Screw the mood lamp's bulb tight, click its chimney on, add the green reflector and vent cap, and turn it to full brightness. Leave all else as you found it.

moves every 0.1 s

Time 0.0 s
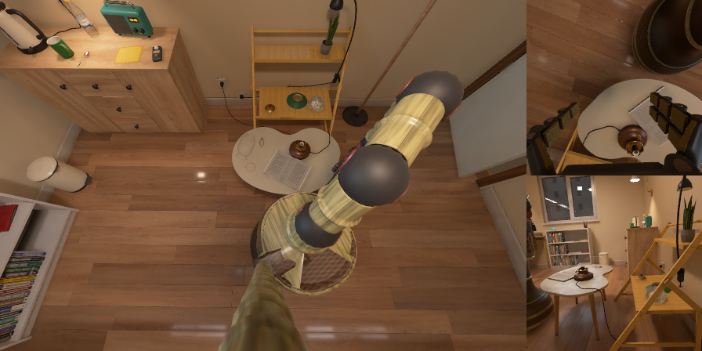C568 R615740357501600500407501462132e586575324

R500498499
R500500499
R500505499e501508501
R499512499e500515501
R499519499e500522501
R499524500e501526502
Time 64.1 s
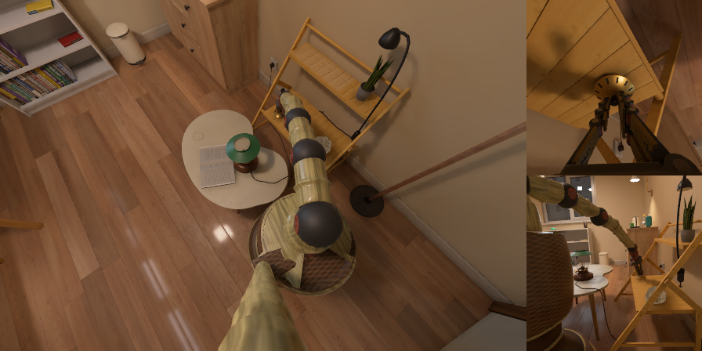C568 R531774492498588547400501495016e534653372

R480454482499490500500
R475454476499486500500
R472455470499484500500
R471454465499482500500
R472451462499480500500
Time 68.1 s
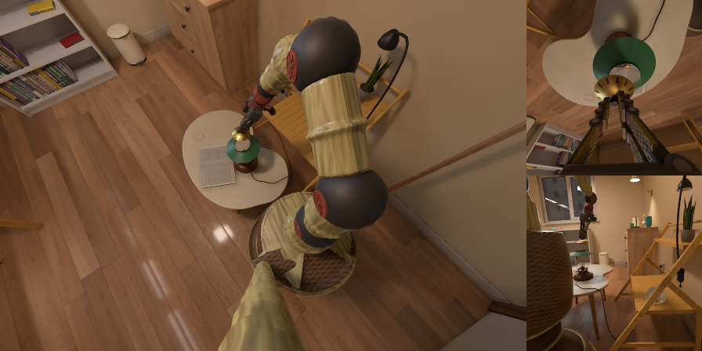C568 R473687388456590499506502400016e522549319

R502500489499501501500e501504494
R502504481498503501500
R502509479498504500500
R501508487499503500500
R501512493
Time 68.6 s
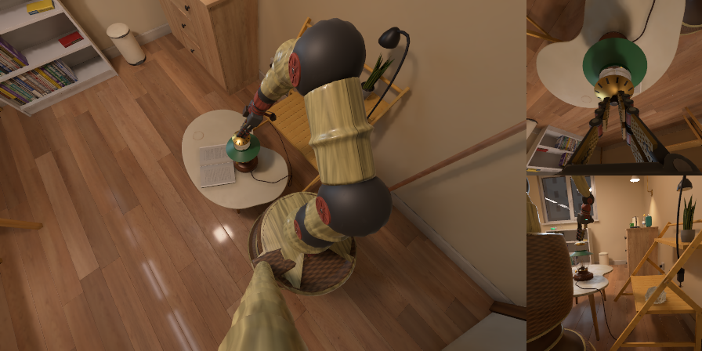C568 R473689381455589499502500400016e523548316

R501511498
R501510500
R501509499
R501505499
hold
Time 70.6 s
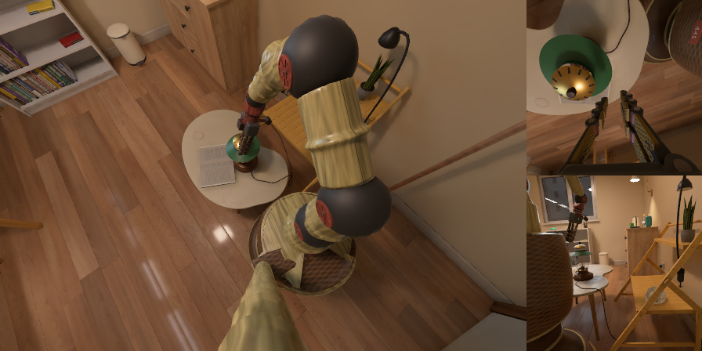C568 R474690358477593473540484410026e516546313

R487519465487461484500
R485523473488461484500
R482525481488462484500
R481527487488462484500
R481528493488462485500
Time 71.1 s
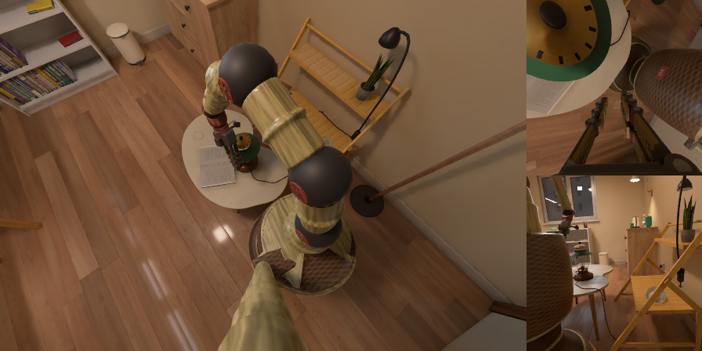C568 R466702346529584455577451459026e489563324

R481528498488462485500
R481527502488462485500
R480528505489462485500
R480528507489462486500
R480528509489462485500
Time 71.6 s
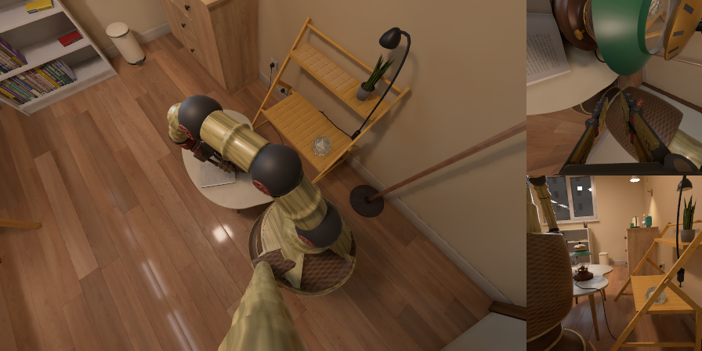C568 R456716347575562476566429523026e459594323

R481529512489462485500
R481531513489462485500
R482533516488462486500
R484536518488462485500
R490539523489463486500
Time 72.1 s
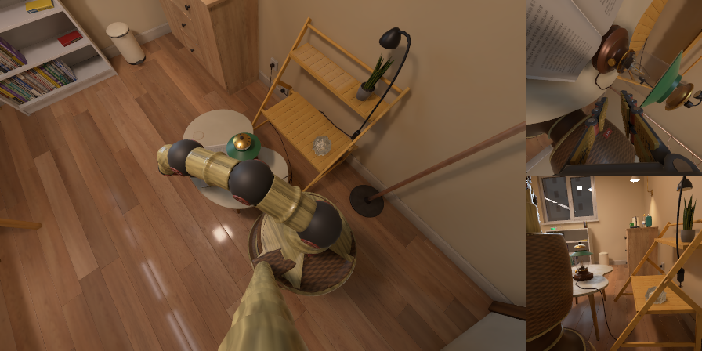C568 R446733355590538521515427567026e442624311

R499541528490465487500
R509535528493474491500
R517524522496486496500
R516511515
R510503507
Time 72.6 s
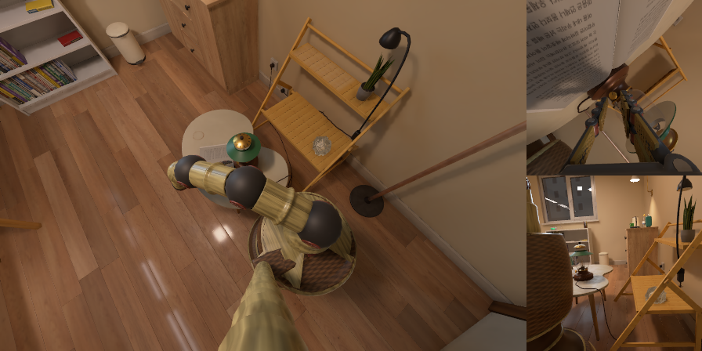C568 R449748366582529549479435573026e442638309

hold
hold
hold
hold
hold
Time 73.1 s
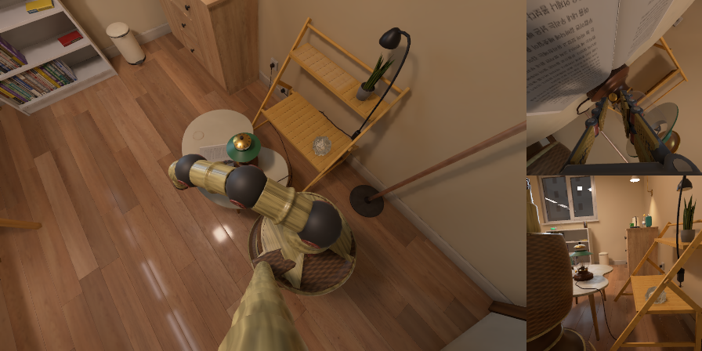C568 R449748367582530550479435573026e442638309

hold
R509500500500497500500
R517501502500494500500
R520503505500493499500
R516503508500494499490
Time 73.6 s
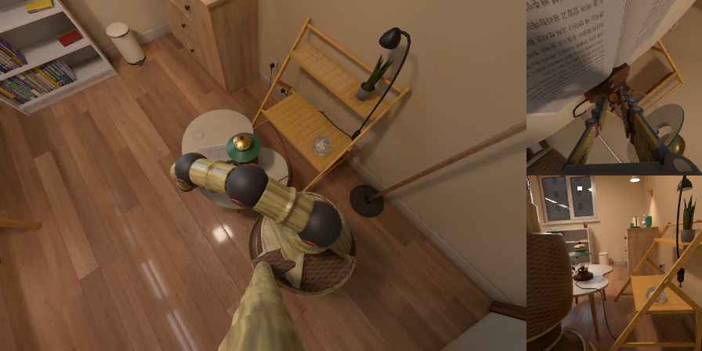C568 R454749368579529555474435572026e443635309

R513503508
R510502506
R506500504
hold
hold
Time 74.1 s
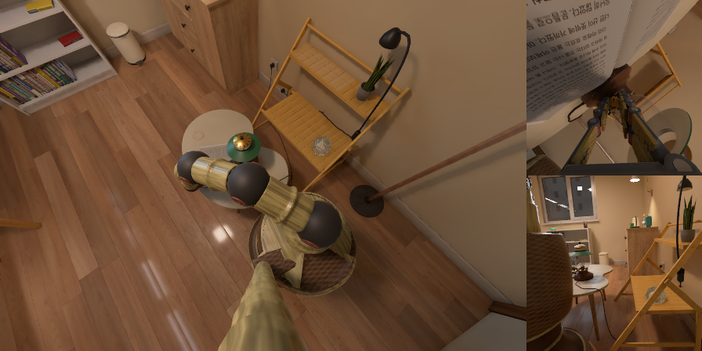C568 R458751370577529557472436571020e444636311

hold
hold
R502498501515505512500
R502498501530511523500
R502498500539515529500
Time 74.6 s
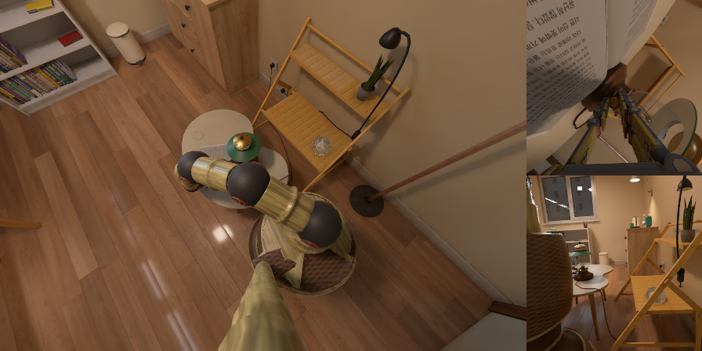C568 R458751370576529558487420558020e445635311

R502498500539516529500
R502498500540515529500
R501498500540515529500
R501498500539515529500
R500497500539515530500e507506497
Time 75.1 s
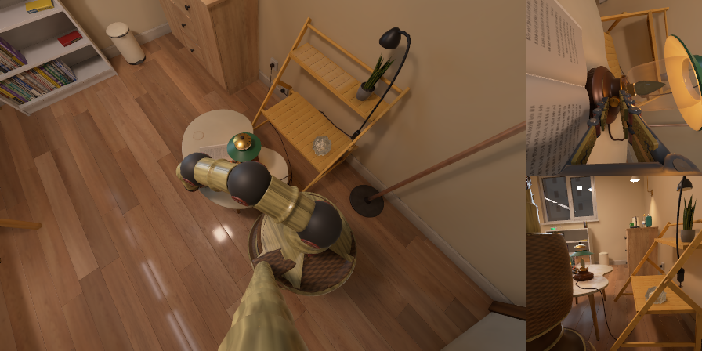C568 R459751370577529557540409492021e447637310

R500498500541514530504
R500499500542514530500
R500498499540515529500
R500497500539515529500
R500497499539515529500
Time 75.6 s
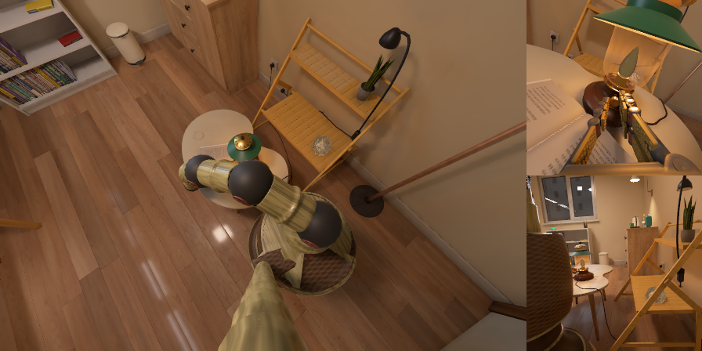C568 R458751371577529557564467430020e450638309

R501498499537514527510
R500498499524509518506
hold
hold
R501499500500500500500
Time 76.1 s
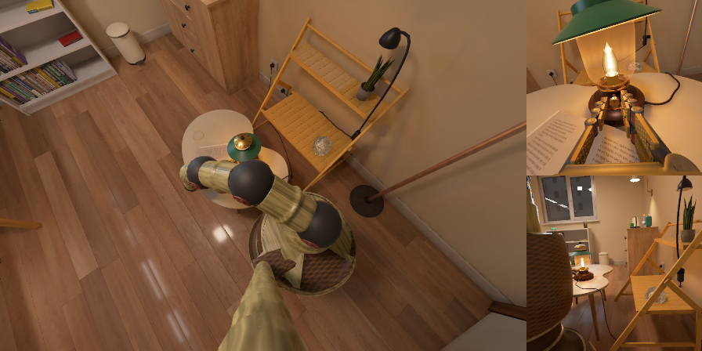C568 R458751371577529557557510418030e451639308

hold
R501498499498499498500
R500498499485494489500
R499498498470489478500
R499497499462486472500
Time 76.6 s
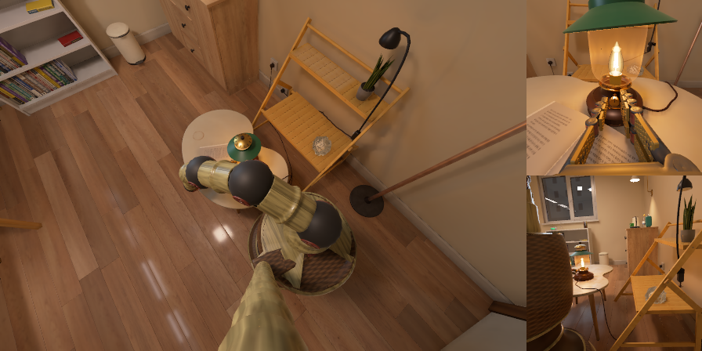C568 R458751370577529557563485424026e450639308

R500497498461486471500
R500498499461486472500
R500498499461486472500e497503501
R500498499461485471500
R501498499461485471500
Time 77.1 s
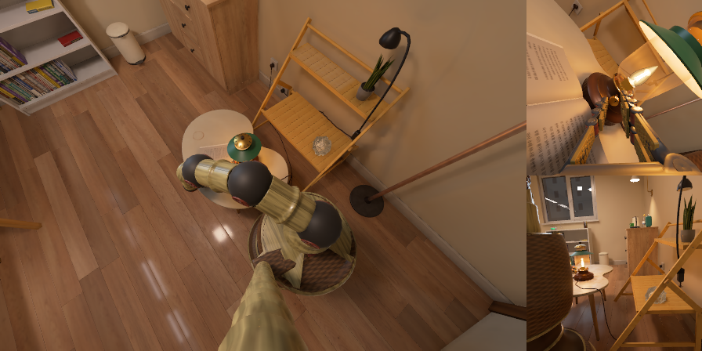C568 R457751370577529557550417475026e447637309

R501498500461485471500
R501499501461486472500
R502499501460486472500
R502499501460486471500
R503499501461485471500
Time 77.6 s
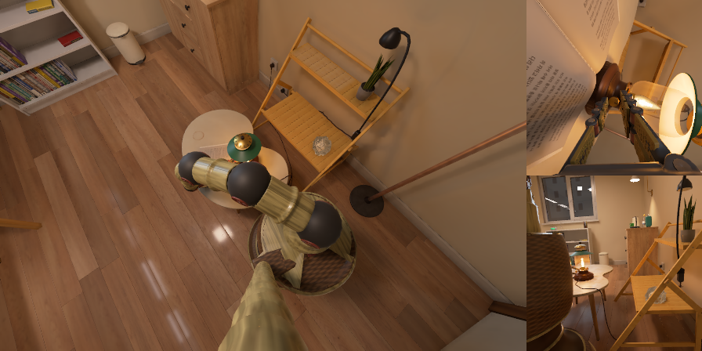C568 R458751370577529557500411546026e445636310

R503499500464486473491
R502498501476491483500
R501498500
hold
hold
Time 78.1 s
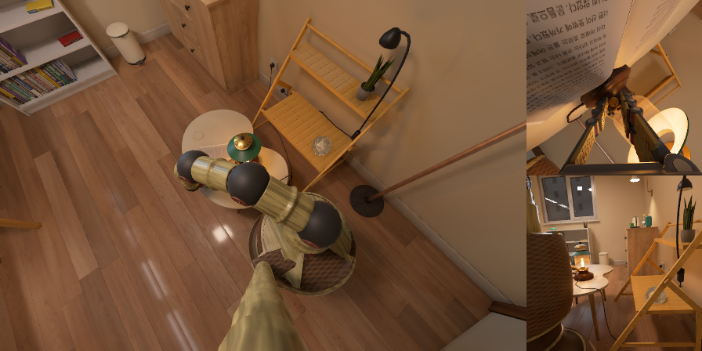C568 R458751370577529557472436571025e444635311

hold
hold
hold
R501498500503501502495
R501498500515506511500
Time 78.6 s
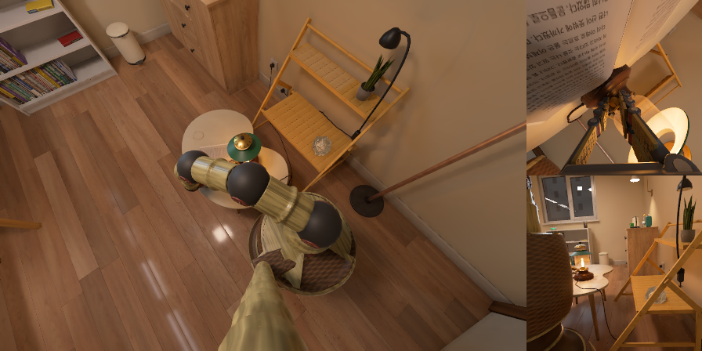C568 R458751370577529557472435571020e444635311

R501498500529511522500
R501498500537514528500
R501498500539515529500
R501498499539515529500
R501498499540515529500e506507497
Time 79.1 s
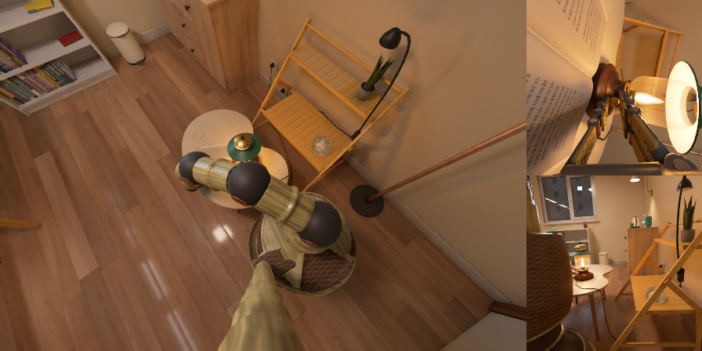C568 R458751370577529557521404521021e446636310

R501498499540515529500
R501498500539515529500
R501498500539515529500
R501498500539514529500
R501498500539514529500
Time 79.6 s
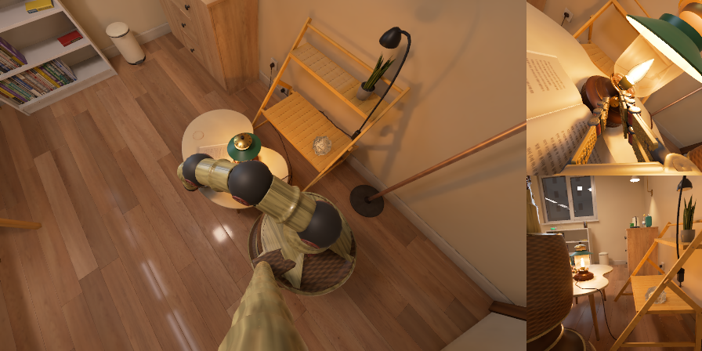C568 R458751371577529557561438450020e448637309

R501498499539515529500
R501498499539515529500e507509497
R501499499537514527510
R500499499524509518506
R500499500510504508500
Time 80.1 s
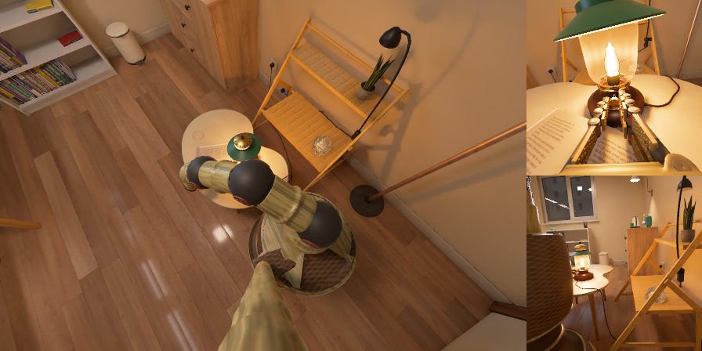C568 R458750371577529557558508419019e451639308

hold
hold
hold
hold
hold
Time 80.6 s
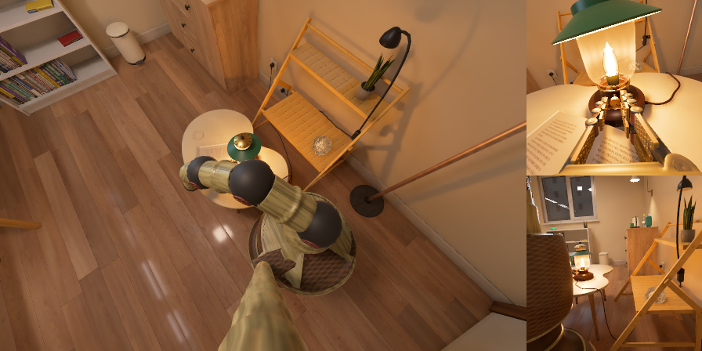C568 R458750371577529557557510418026e451639308

R492494492
R482489485500500500519
R472483478
R469480476
R468477476
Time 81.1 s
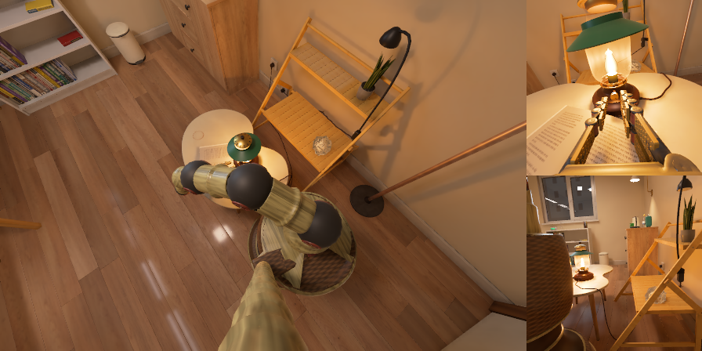C568 R448745363577529557557510418028e447636302

R471475478
R476477482
R483482487
R492489493
hold
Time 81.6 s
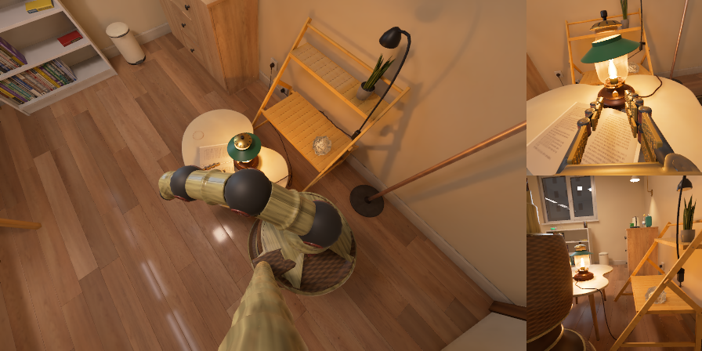C568 R437736355577529557557510418045e444631296

R501498499
hold
R501498502
R501496513500501498500
R501493526501502496500
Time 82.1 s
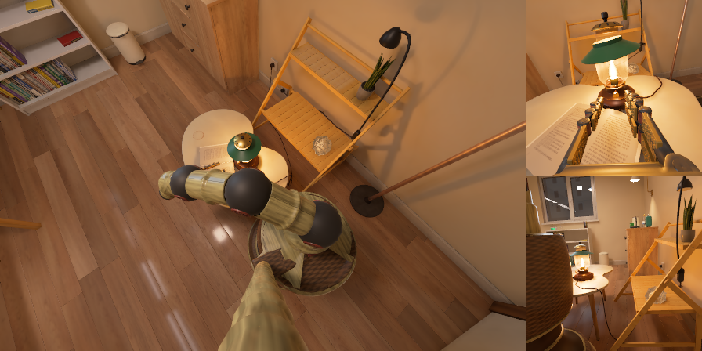C568 R437736357577528557557510418045e444632297

R502491537501503493500
R503490543502504492500
R505490546502504490500
R506490546502504490500
R509490545502504490500
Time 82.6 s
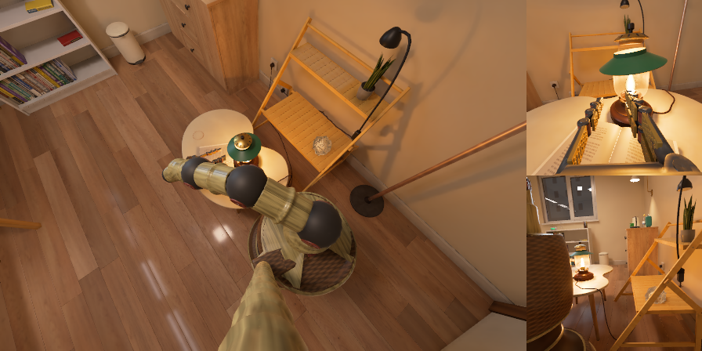C568 R439732378585515551551503414045e445645310

R511490544502504491500
R515493538502502493500e514533520
R516494531501500496500
R516496521501499498500
R513496513
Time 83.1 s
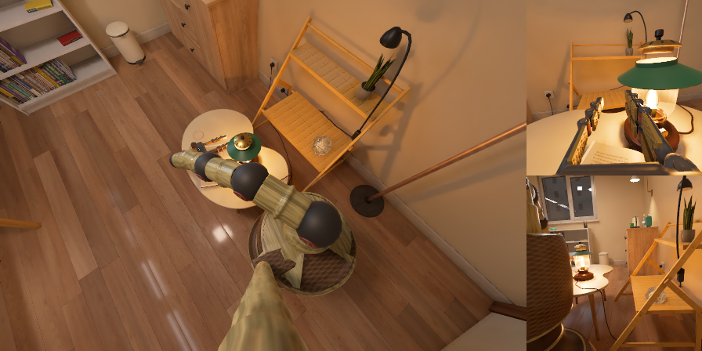C568 R445729396588506547547500412045e450655320

R508499505
R503498502
hold
hold
hold
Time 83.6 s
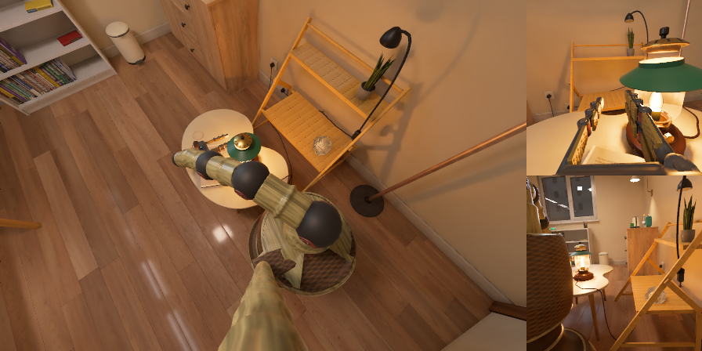C568 R447729397588505548548500412045e451655321

hold
hold
R503494499
R504491498
R504489498
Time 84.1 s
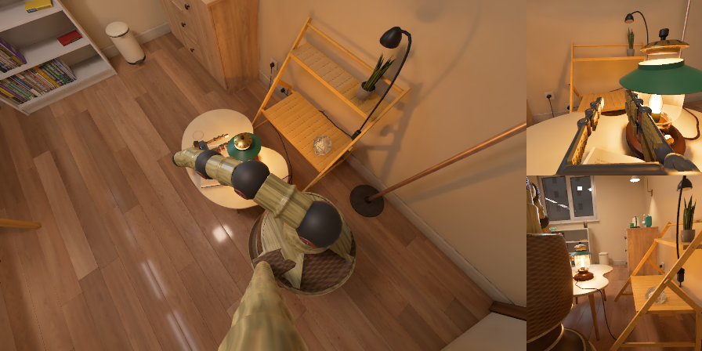C568 R448728397588505548548500412045e451652321

R503490498
R502491499
R501492499
R501494499
hold
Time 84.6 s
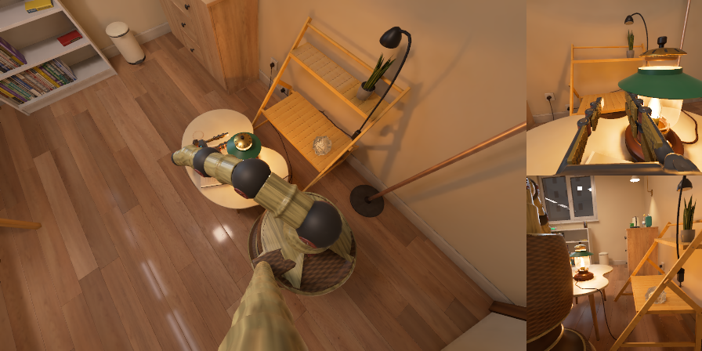C568 R448725397588505548548500412045e451648322

hold
hold
hold
hold
hold
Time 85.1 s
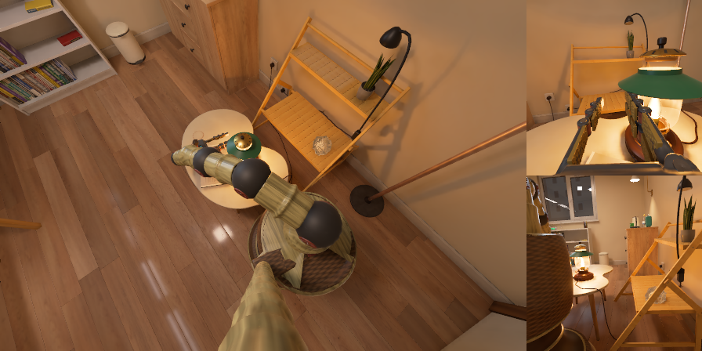C568 R448725397588505548548500412045e451648322

R501503500
R500508499
R491508493499499501500
R480505486499496502500
R471502478497492505500
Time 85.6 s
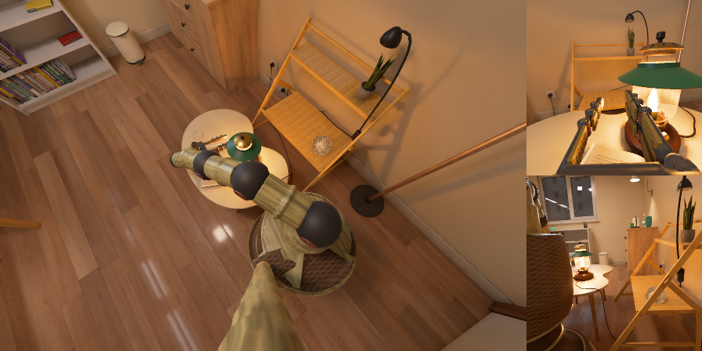C568 R444728394587507549549500413045e449652319

R468503473495489507500
R466500471494487509500
R468501471494487508500
R474500476495489507500
R481501482496493505500
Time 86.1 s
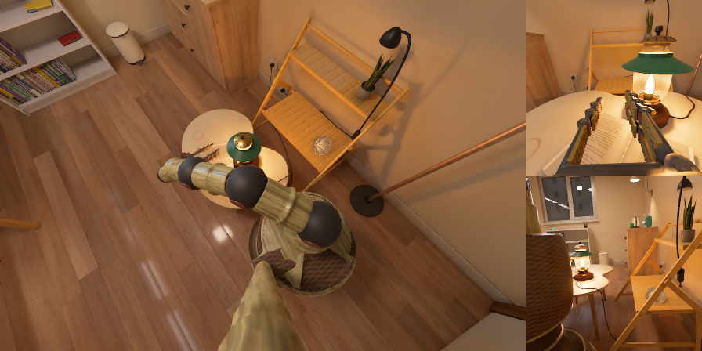C568 R428730381573521565567500425045e443639307

R490499491498497503500
hold
R501498500
hold
hold
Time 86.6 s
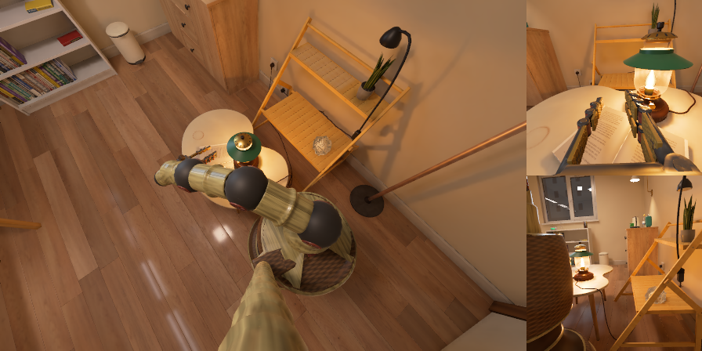C568 R425730379571524567569500427045e443637304

hold
hold
hold
hold
hold
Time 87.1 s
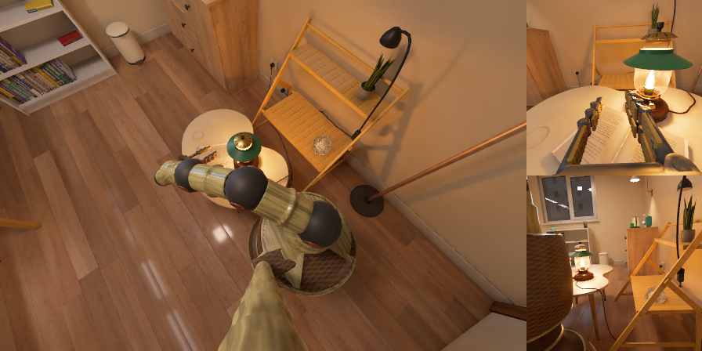C568 R425730379571524567569500427045e443637305

hold
hold
hold
hold
hold
